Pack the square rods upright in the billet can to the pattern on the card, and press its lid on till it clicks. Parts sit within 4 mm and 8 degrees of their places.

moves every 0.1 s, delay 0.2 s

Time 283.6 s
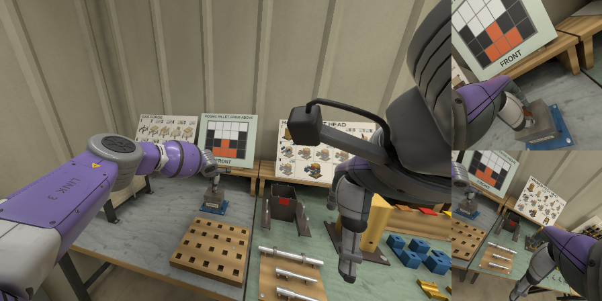C520 R540544291500600500549500587096t515488623i521606624m504606625r487607622e596503237 L488603404501600506494506400012t515473624i515434626m506458567r490460566e441532322

Lm499497513
L500516499m499496512
L500509499m500495513
L499501499t500497500i500503500m500497510
L496496501498501500500t500495500i500506500m500498505
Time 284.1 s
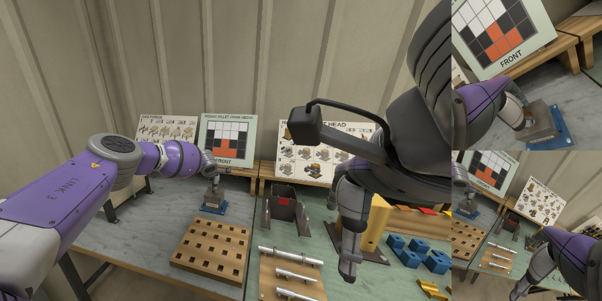C520 R540544291500600500549500587096t515488623i521606624m504606625r487607622e596503237 L487602404501600506494506400012t515473624i515433626m506458570r490460566e441531322

L491494502t500495500
L492495501t500496500i501506500m500500499
L497497499t500501500i501506500
Li500504500
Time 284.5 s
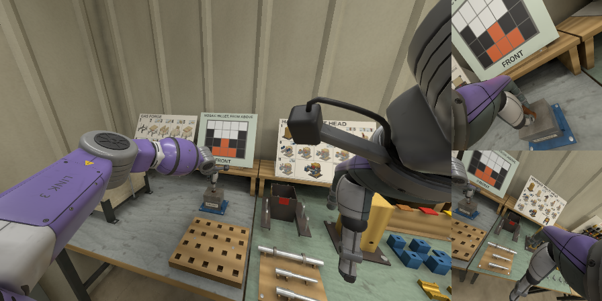C520 R540544291500600500549500587096t515488623i521606624m504606625r487607622e596503236 L485600403501600504493504400006t515469625i516439626m506456575r490460566e439530320

Lt501489497i502512496m500500498r500500499
L500499500t502477492i504523490m500500497r500500497
L500498499t503469487i506530484m500500497
Lt503471487m500500497r500500497
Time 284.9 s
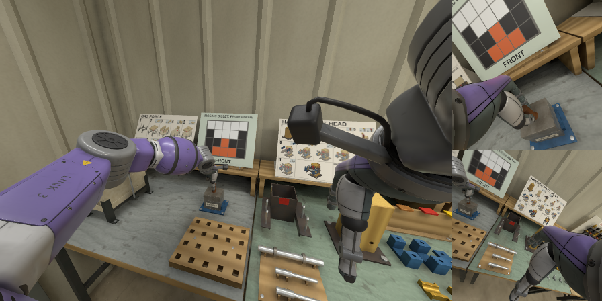C520 R540544291500600500549500587096t515488623i521606624m504606625r487607622e596503236 L485600403501600504493504400003t516467624i517441626m506456573r490460564e438530320

Lt503471487i504531484m500500497r500500497
Lm500500497
Li506530485m500500497r500500497
Lt503478492i505523490
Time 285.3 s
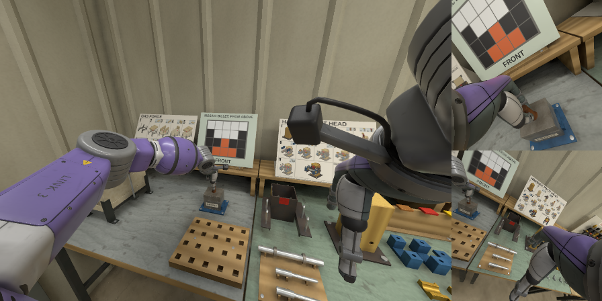C520 R540544291500600500549500587096t515488623i521606624m504606625r487607622e596503236 L485600403501600504493504400002t515466624i516441626m506456569r490460560e438530320

L500499500t501492498i501508498m500500501r500500501
L499500500t500501500i500499500
Lt500501500i500499500
L499500500t500502500i500499500
L500495500t500502500i500498500e497500500
L500489500t500505499i499494499m500500501r500500501e496499499
